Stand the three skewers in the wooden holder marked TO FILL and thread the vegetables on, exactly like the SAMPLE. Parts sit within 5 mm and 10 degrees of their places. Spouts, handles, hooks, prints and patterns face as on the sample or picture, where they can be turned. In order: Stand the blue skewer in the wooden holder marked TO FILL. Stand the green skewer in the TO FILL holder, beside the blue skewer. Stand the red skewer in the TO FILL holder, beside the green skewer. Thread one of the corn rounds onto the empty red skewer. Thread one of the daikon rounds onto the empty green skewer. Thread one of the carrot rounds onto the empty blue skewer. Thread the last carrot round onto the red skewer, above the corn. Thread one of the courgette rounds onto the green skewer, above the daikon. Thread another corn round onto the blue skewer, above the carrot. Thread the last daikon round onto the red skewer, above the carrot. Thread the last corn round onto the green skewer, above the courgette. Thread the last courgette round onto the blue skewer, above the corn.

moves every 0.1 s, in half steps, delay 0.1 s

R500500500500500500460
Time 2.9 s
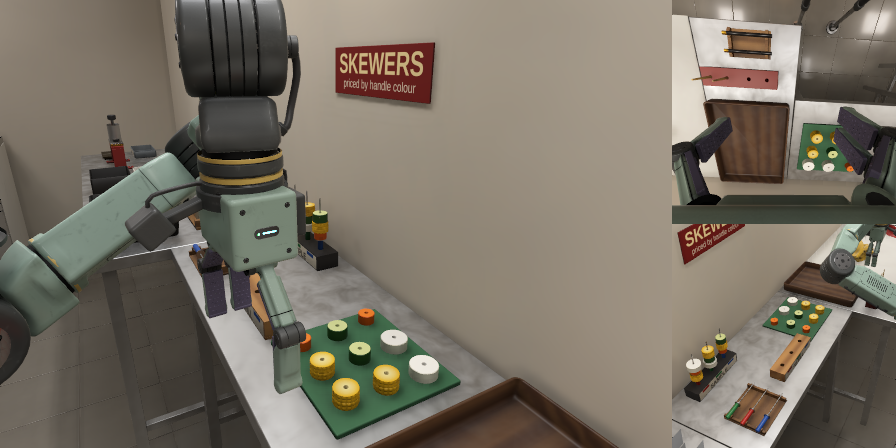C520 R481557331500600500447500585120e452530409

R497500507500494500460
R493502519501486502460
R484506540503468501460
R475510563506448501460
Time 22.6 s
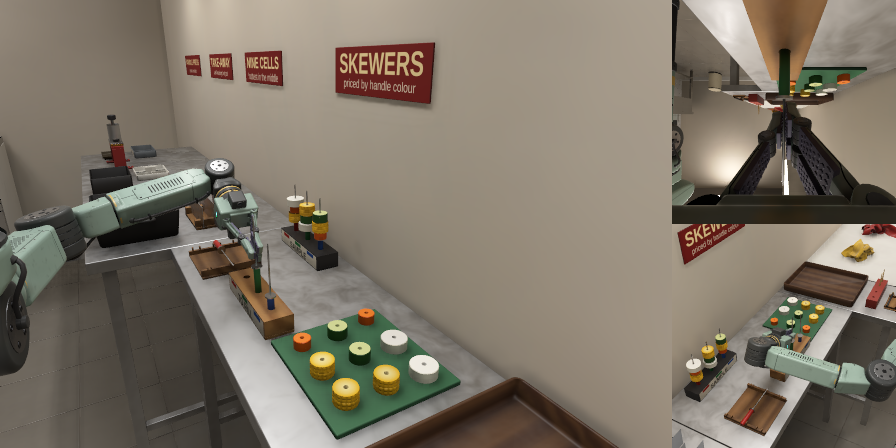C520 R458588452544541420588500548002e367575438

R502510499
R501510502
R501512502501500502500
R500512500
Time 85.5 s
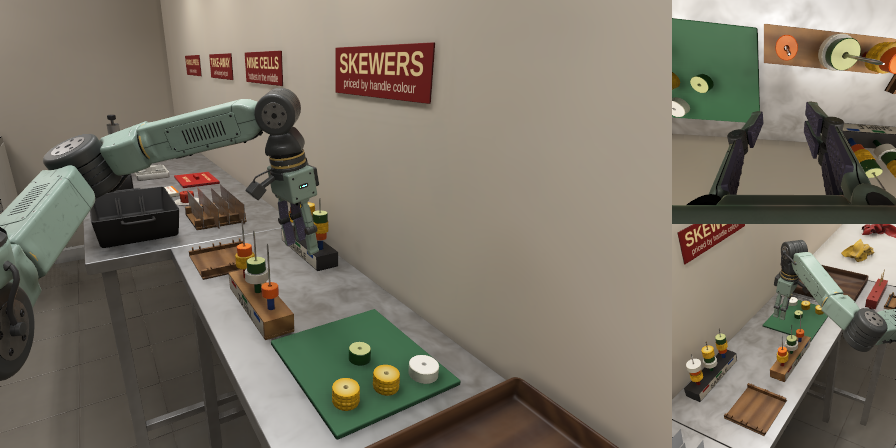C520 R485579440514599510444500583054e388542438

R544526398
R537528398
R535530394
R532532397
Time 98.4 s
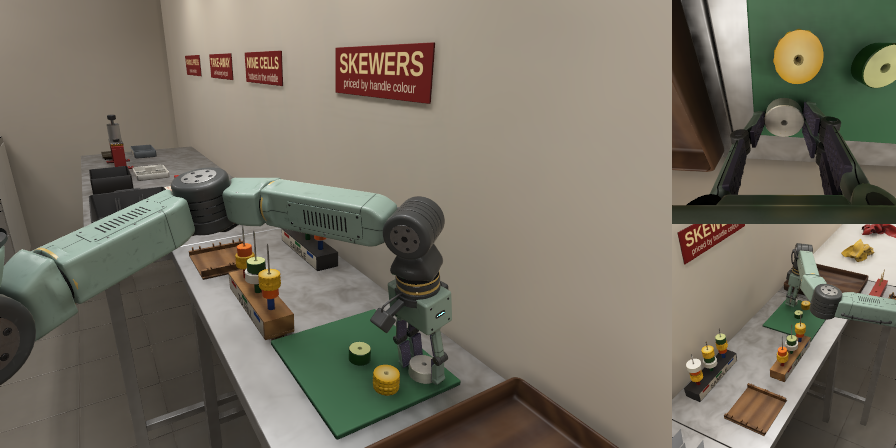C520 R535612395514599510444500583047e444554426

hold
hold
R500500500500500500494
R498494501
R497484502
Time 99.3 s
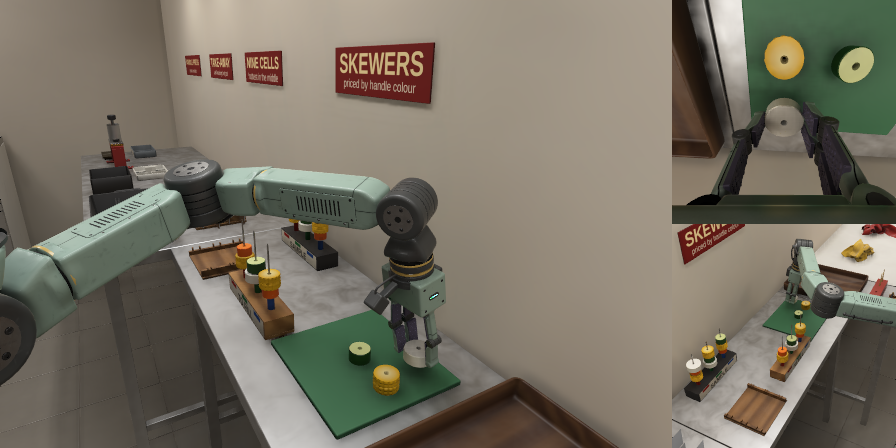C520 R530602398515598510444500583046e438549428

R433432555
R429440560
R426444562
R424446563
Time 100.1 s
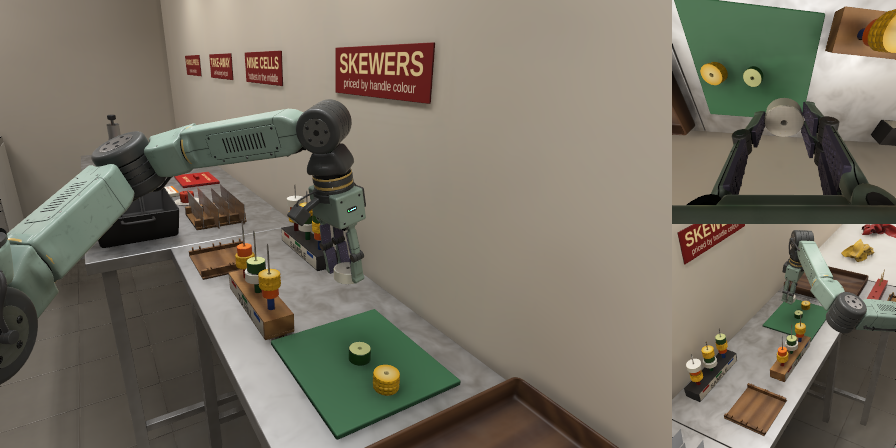C520 R502580422515598510444500583046e409541437

R419460566
R420464568
R419466569
R419468569
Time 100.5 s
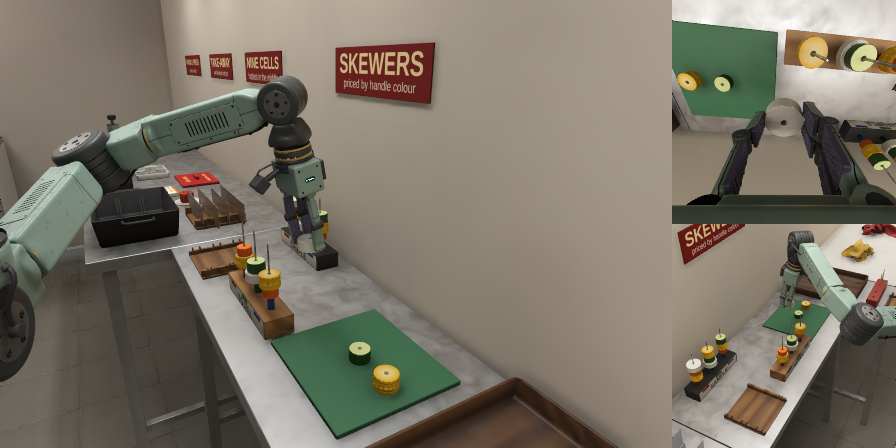C520 R485572436515598509444501583046e392540438

R419470569
R418476568
R416480569
R416484571
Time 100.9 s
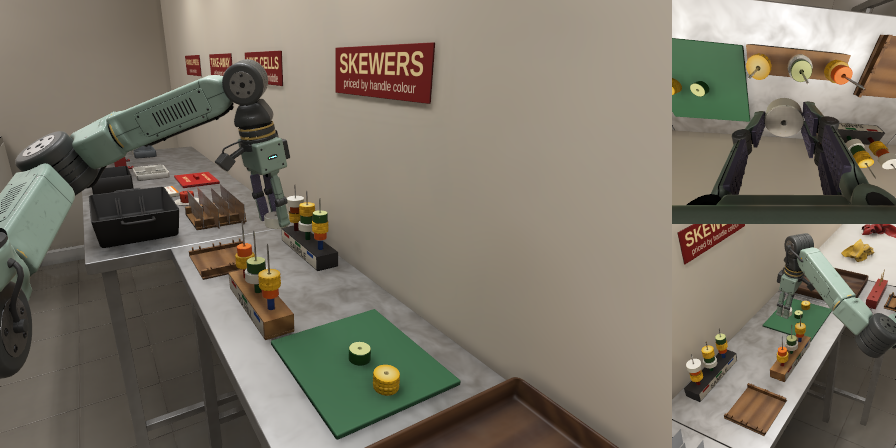C520 R466566452515598509444501583046e374542436

R420492568e444502485
R429504560e445490479
R449514542e457492483
R469518526
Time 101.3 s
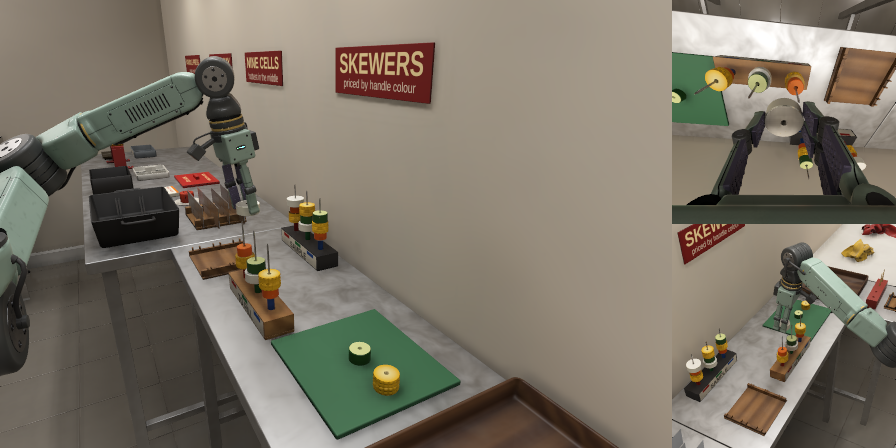C520 R451566464515598509444501583046e364542433

R485516513
hold
hold
hold
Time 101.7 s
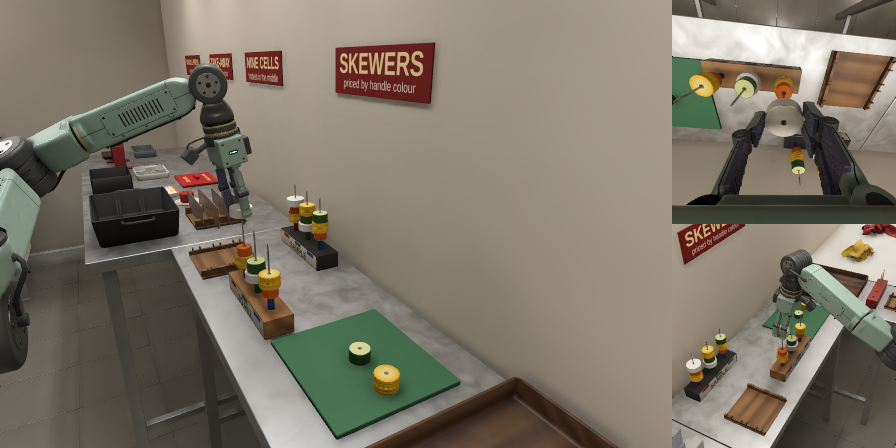C520 R449568466515598510444500583046e362543432

hold
R503504501
R503510501
R503516501
R500520500
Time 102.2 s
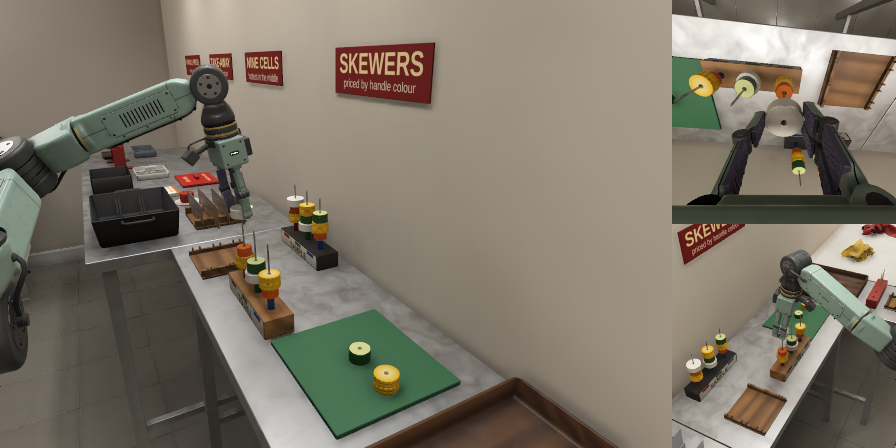C520 R450569466514598510444500583046e362544433

R500524500
R500530500
R500540500
R499554503
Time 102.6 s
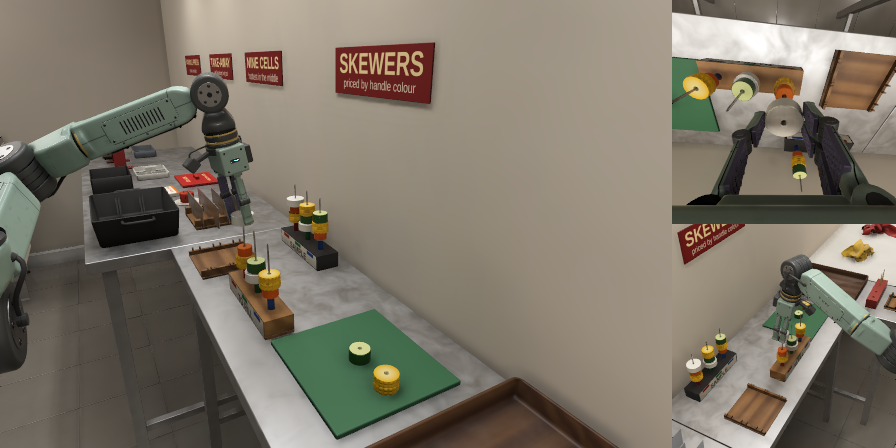C520 R450573466515598510444500583046e361545433

R501560502
R500560500
R500552500
R498542501
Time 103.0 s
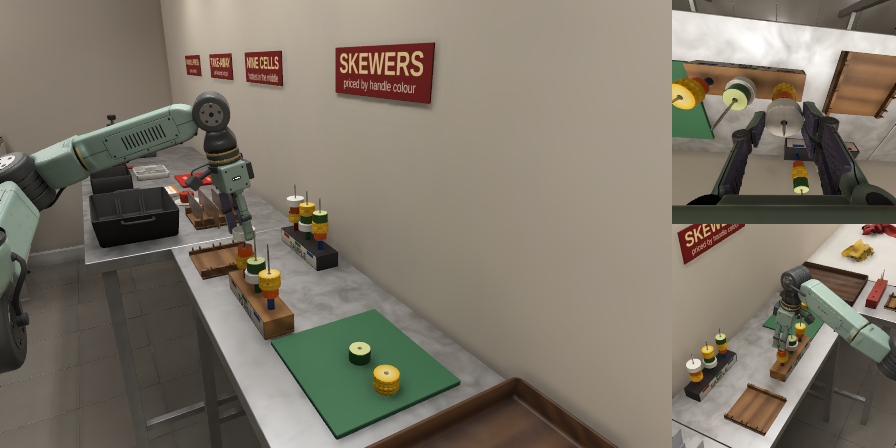C520 R450582466515598510444500583046e359550433

R500528500
hold
R501508502
R501502502
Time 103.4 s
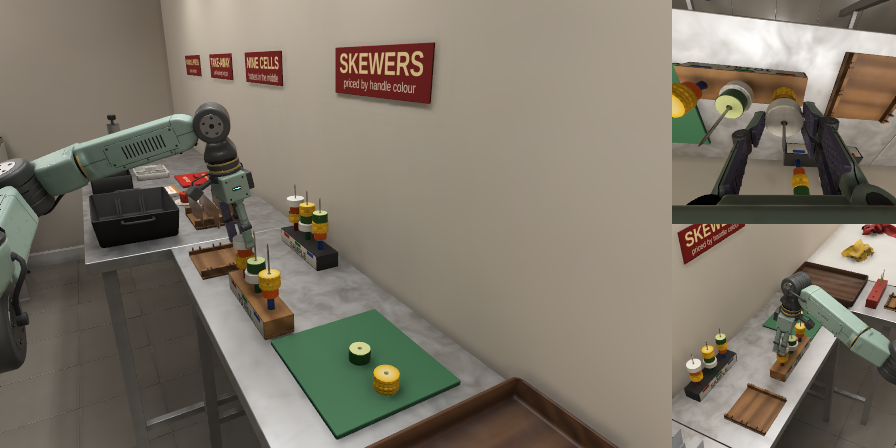C520 R450586466515598510444500583046e358552433

R500500500
hold
hold
hold
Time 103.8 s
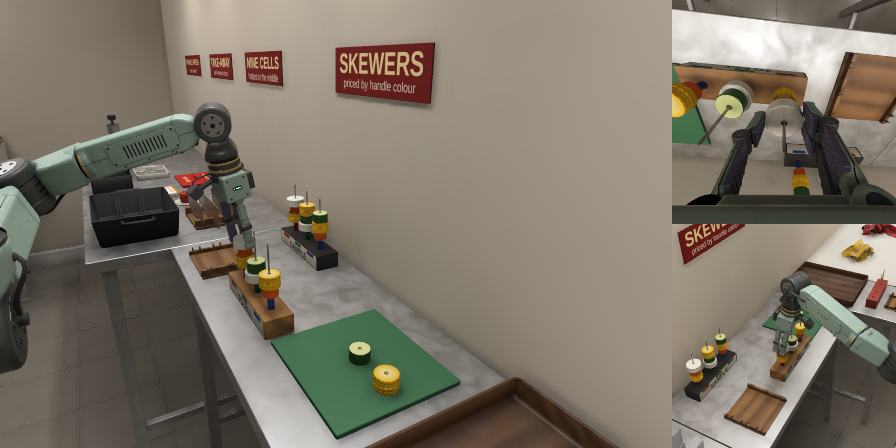C520 R450586466515598510444500583046e359552433

R500500500500500500511
hold
hold
hold
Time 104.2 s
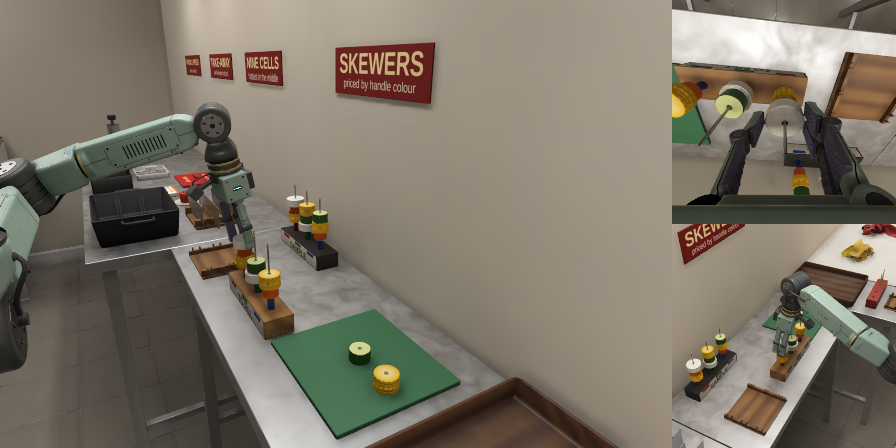C520 R450586466515598510444500583057e358552433

R501494502
R505484504
R516466506
R532446508
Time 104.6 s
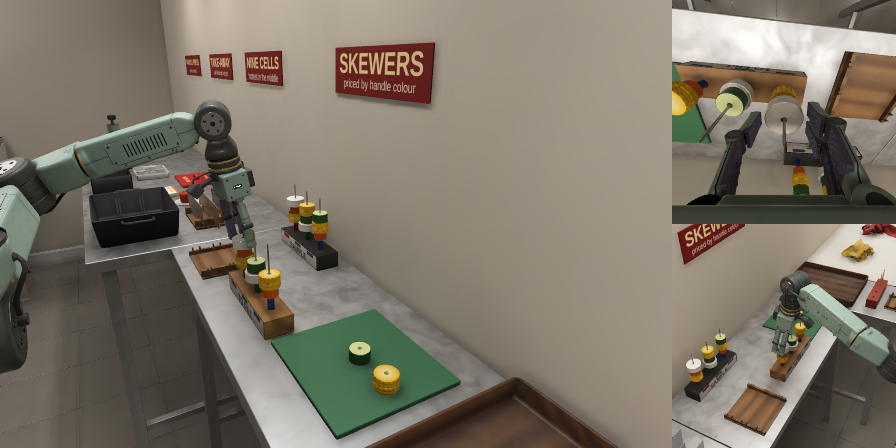C520 R450584466515598510444500583058e359551434

R552440499
R573450480
R585472457
R583492441
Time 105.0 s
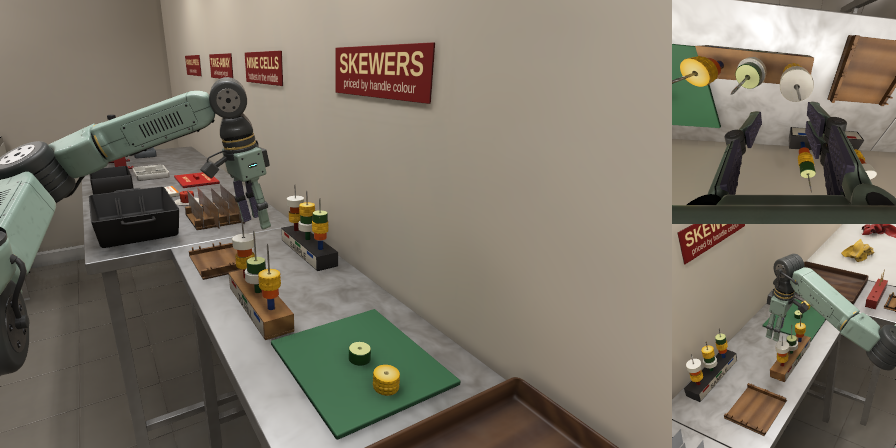C520 R460574466515598510444500583057e370544436

R578506430
R576514422
R571518419
R565522418
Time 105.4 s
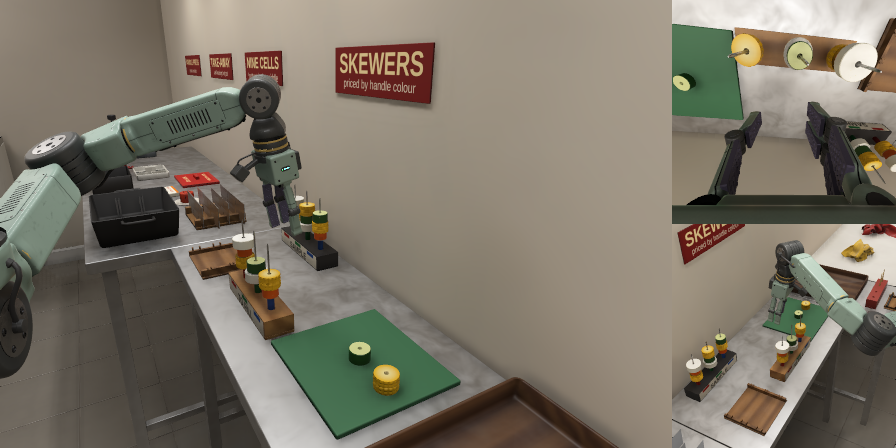C520 R477574452514598510444500583057e383541437

R564526416
R561528415
R560528414
R558530415
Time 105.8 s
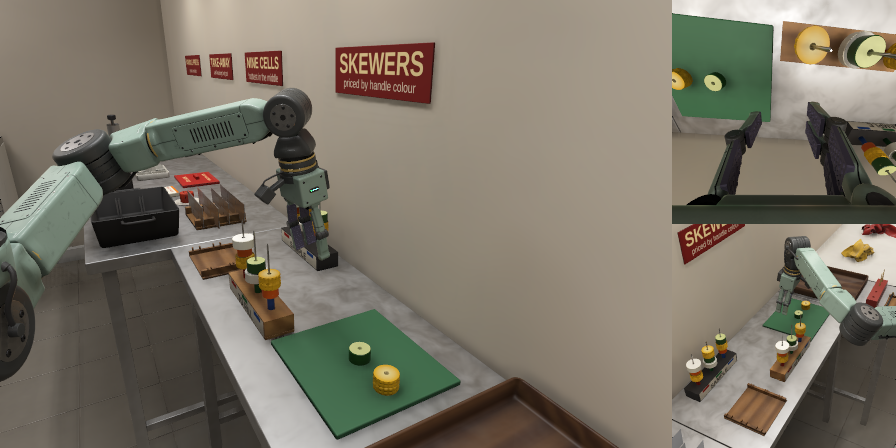C520 R490579434514598510444499583057e394540438

R557532413
R556534414
R553534414
R553536414
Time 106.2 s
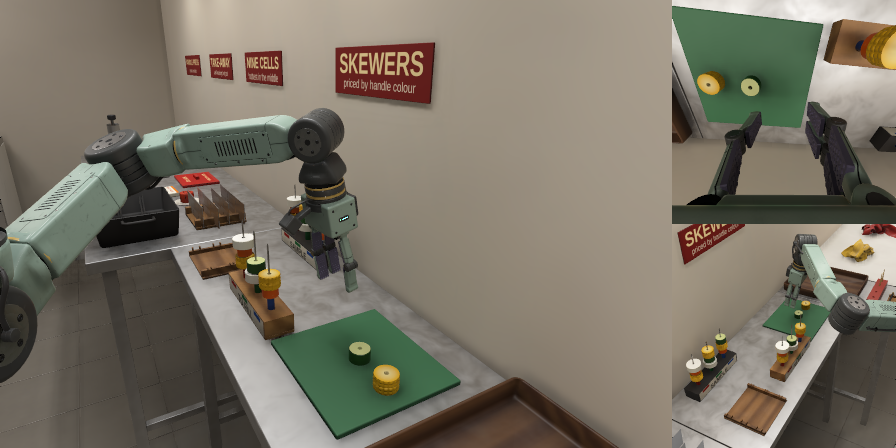C520 R502585417514598510444499583057e408540437

R552540412
R550544413
R544546419
R536544432
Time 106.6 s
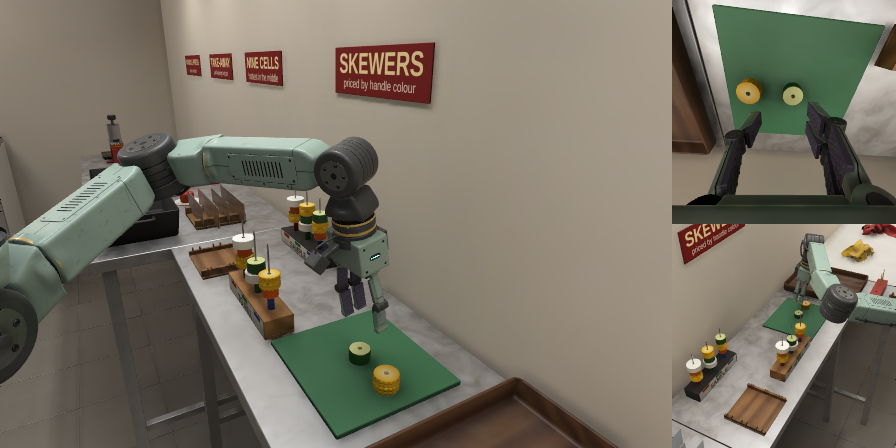C520 R513594399514598510444499583057e424541433

R525538454
R513530477
R505518489
R502508496
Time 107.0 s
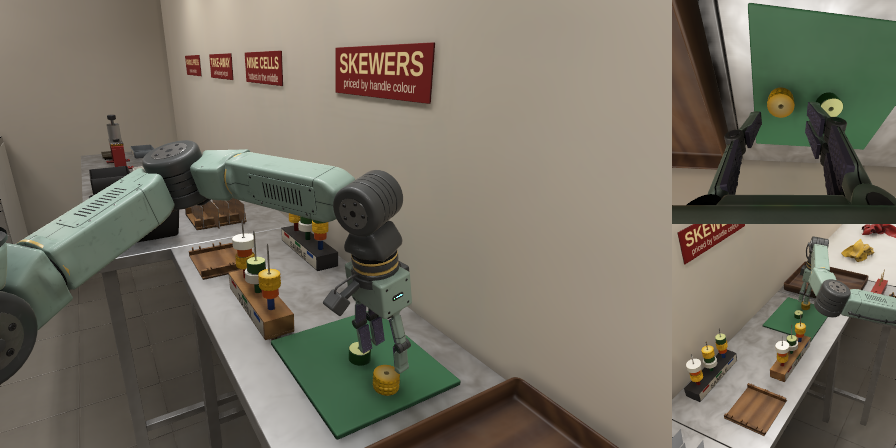C520 R518602388514598510444499583057e433544430

hold
hold
hold
R500506500500500500497
R500512500
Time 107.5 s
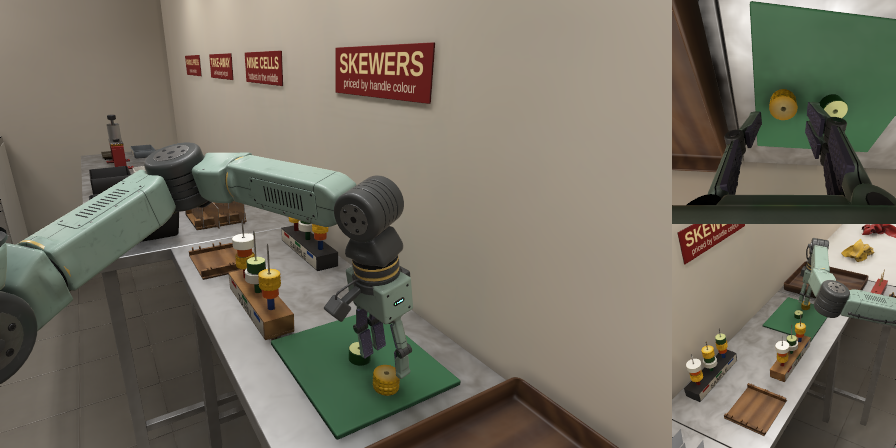C520 R519603388514598510444500583057e433544430

R500522500
R502530499
R502532499
R500526500
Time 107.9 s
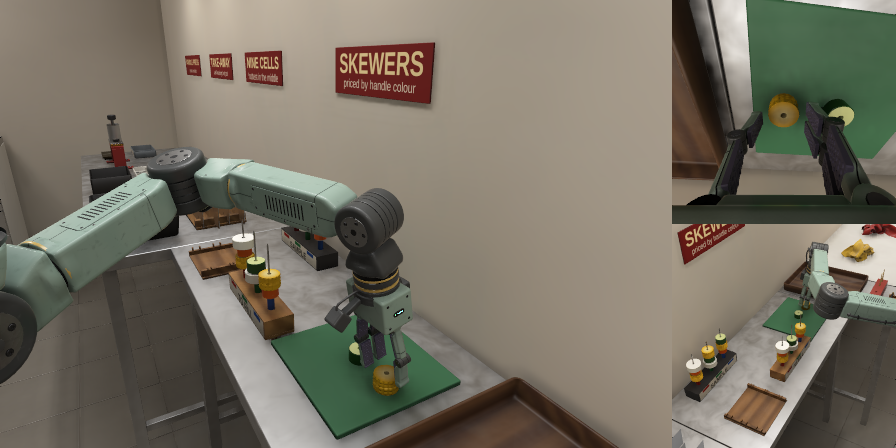C520 R519609388514598510444500583055e434547430

R499518498
R500512500
hold
hold
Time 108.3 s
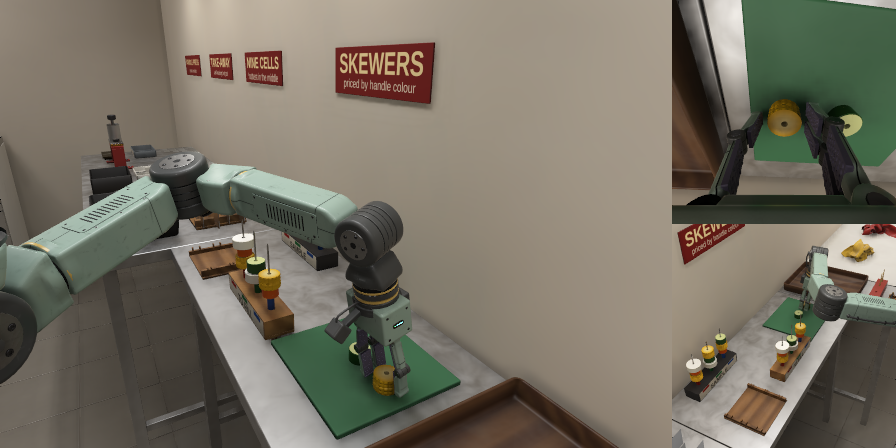C520 R519611387514598510444500583055e434548431

R498500501
hold
R500500500500500500478
hold
hold
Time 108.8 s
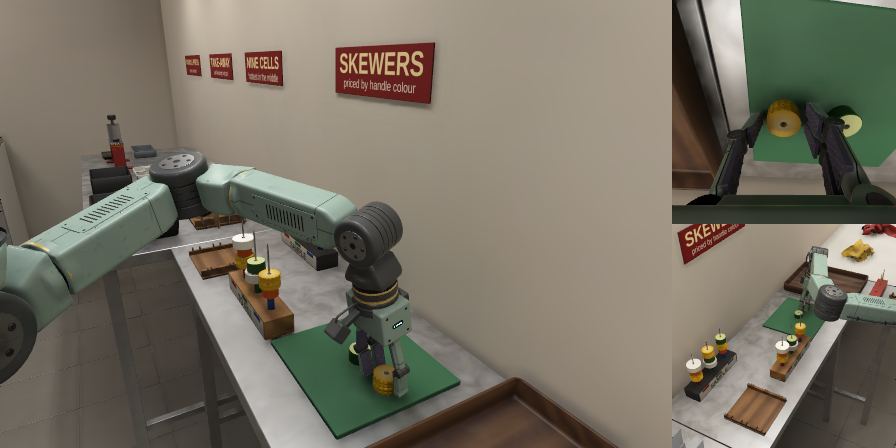C520 R519611388514598510444500583054e434548431

hold
hold
hold
hold
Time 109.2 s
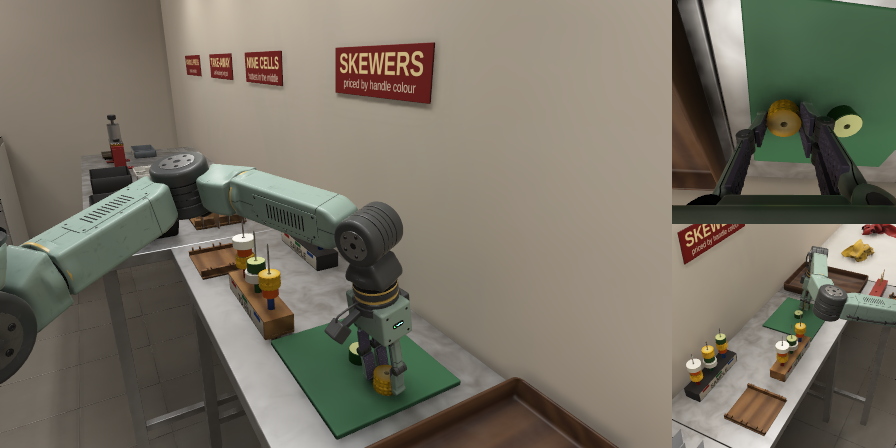C520 R519611387514598510444500583040e434548431

hold
R500498500500500500490
R498488501
R496474505
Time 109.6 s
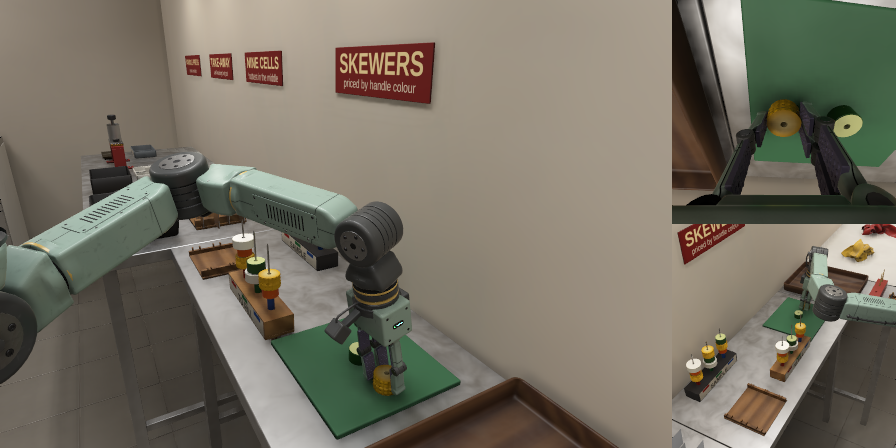C520 R519611387514598510444500583040e434548431

R489454512
R478434522
R464424536
R451420550
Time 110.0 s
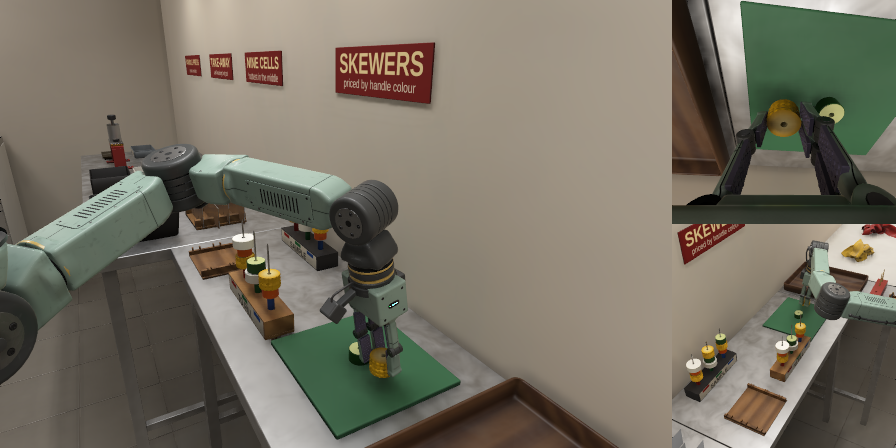C520 R516600391515598510444500583040e428542432

R444422560
R439428563
R435434565
R433436569
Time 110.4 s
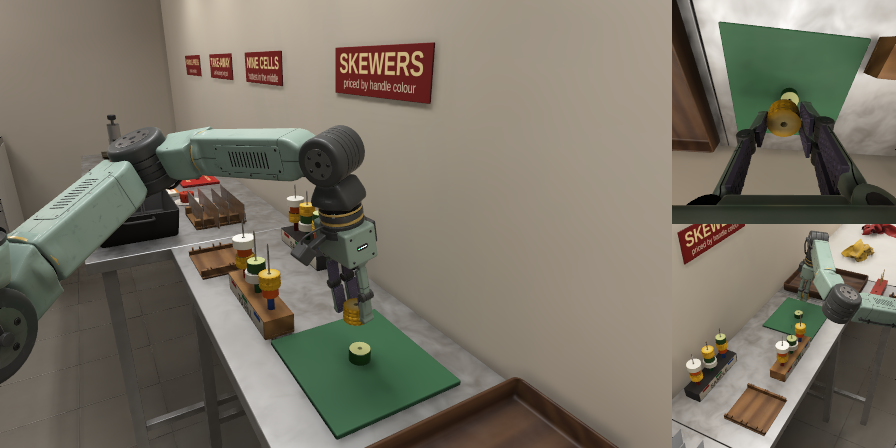C520 R506587401515598510444500583040e416538434

R432442570
R433448572
R429452574
R429458574
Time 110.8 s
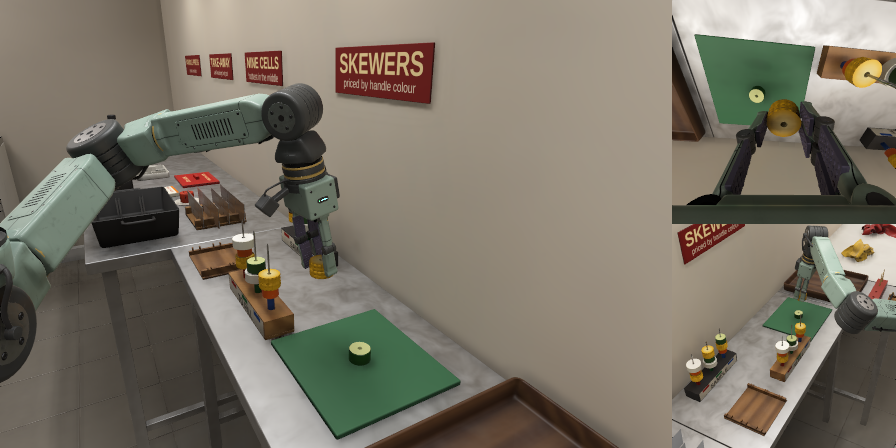C520 R491574416515598510444500583040e399536436

R426462579
R426468579e426504494
R424478580
R424488578
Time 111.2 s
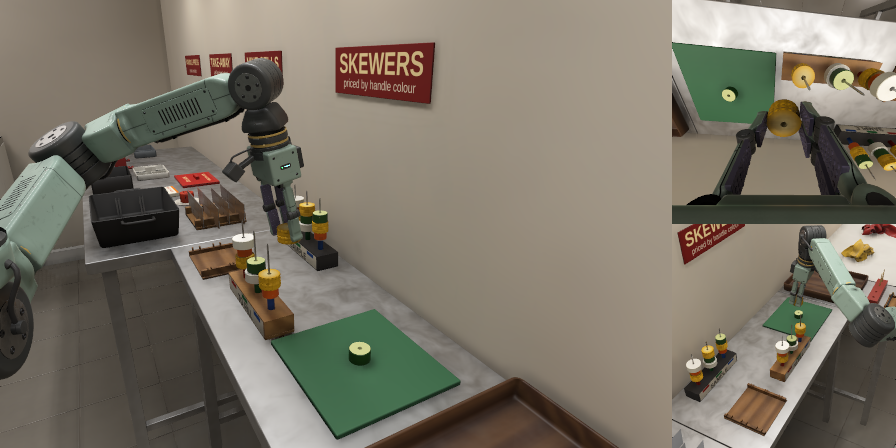C520 R476566432515598510444500583040e383537436

R432502570
R440510562
R460516541
R478516525
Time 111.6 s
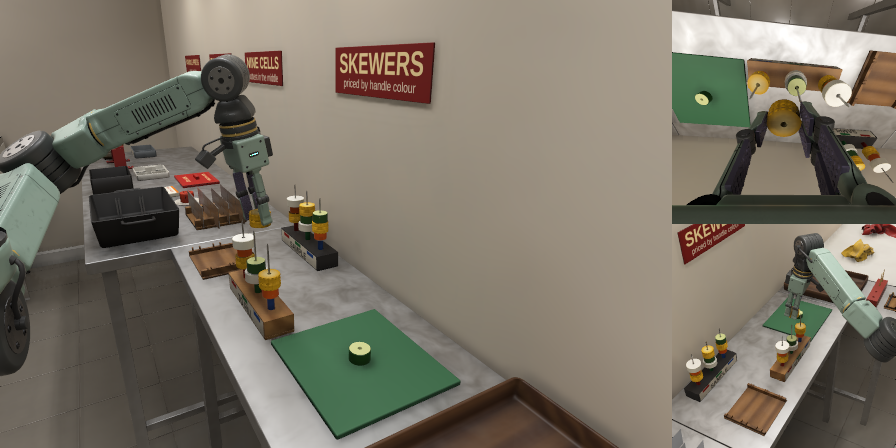C520 R462565447515598510444500583040e370541435

R491510511
hold
R500500500
hold
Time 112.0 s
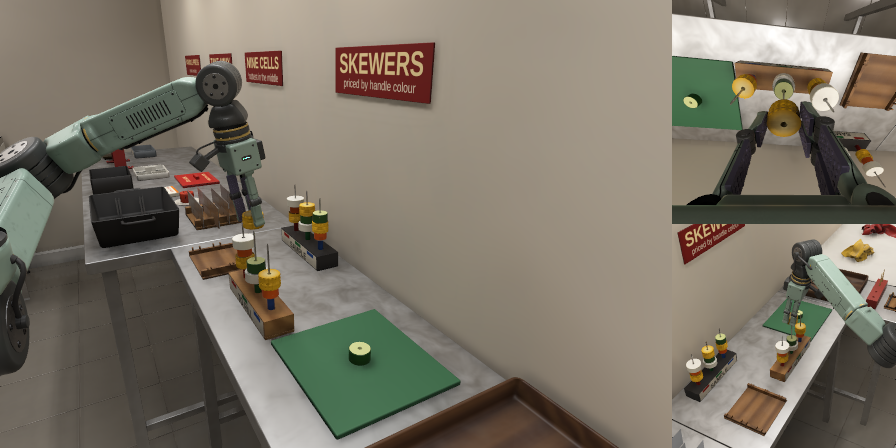C520 R459567450514598510444500583040e367543435

hold
R502504499
R502510499
R500516500
R500520500
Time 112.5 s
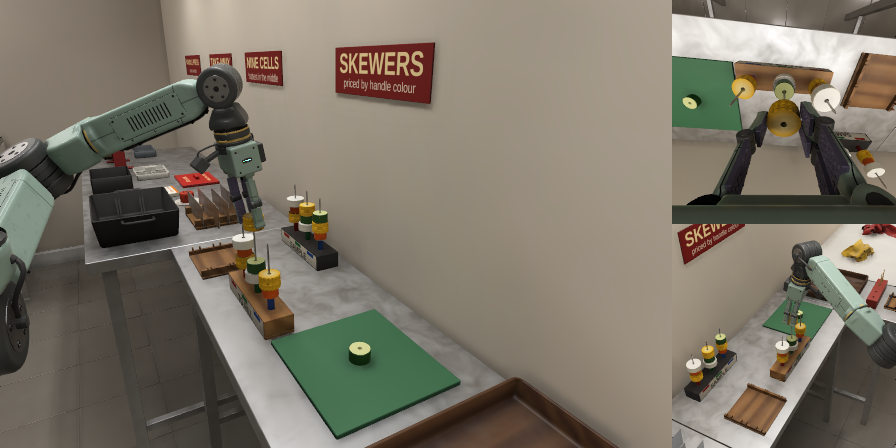C520 R459569450514598510444500583040e367544435

R500524500
R500530500
R500548500
R500568500
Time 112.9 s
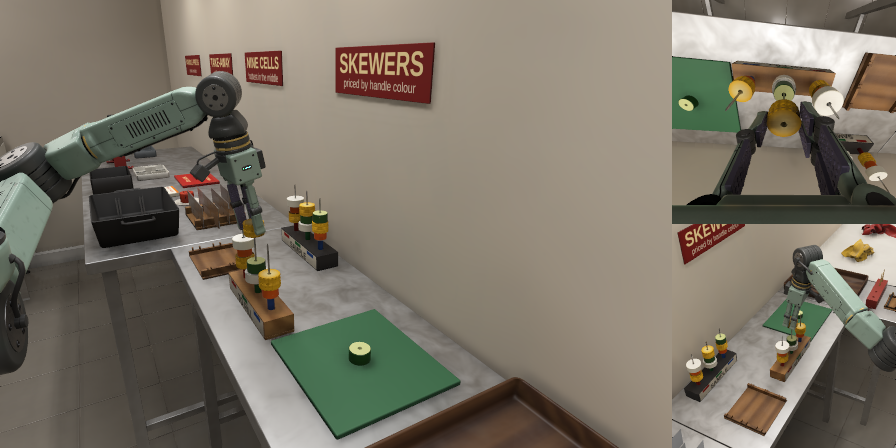C520 R459572450515598511444500583040e366546435

R501582502
R501582502
R500570500
R500558500
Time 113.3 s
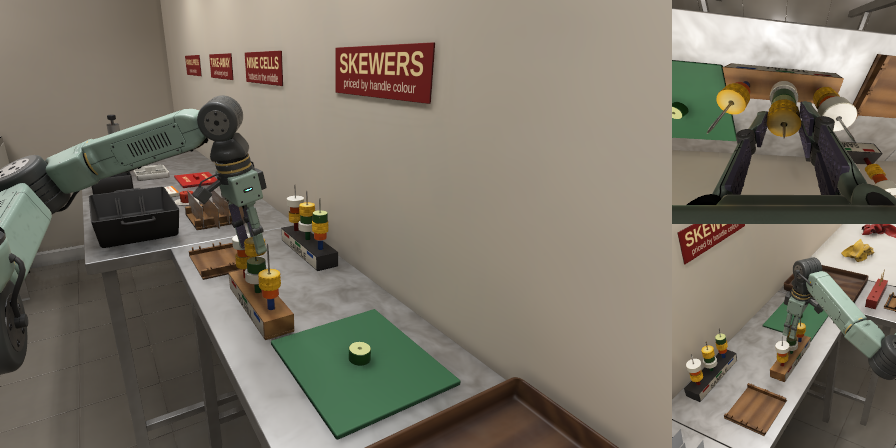C520 R459583450516598511444500583040e364551436

R501542502
hold
R502514499
R502504499
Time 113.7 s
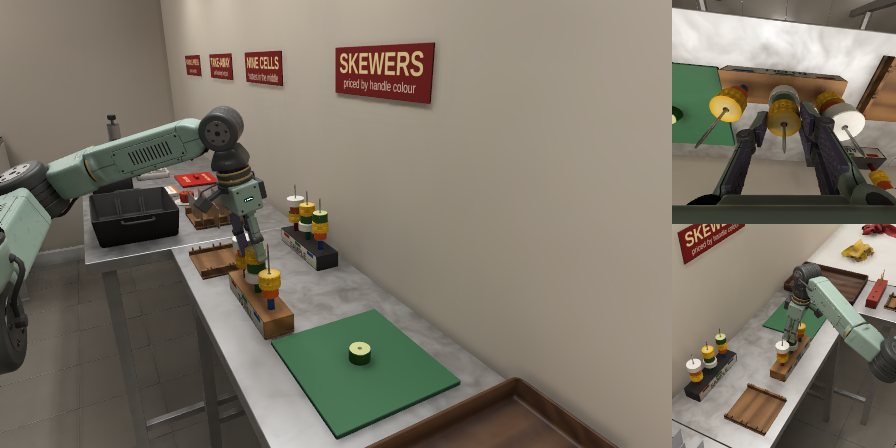C520 R459586450515598511444500583040e364554436

R502502499
hold
hold
R500502500498500501510
hold
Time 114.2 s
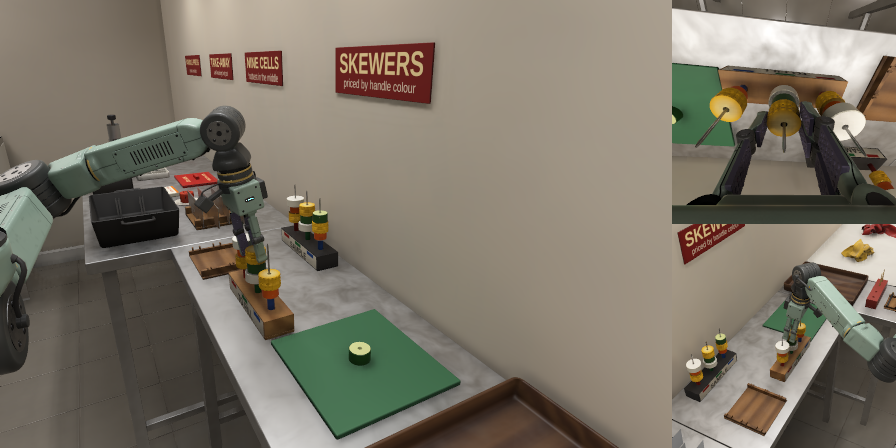C520 R459586450515598511444499583040e364553436

hold
hold
hold
hold
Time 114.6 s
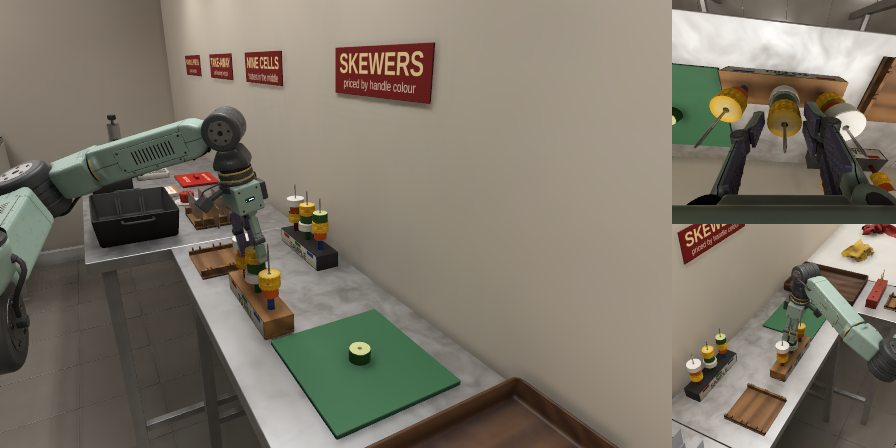C520 R459586450514599510444500583050e364553436

R501494502
R505484504
R516466506
R529444511
R552440506
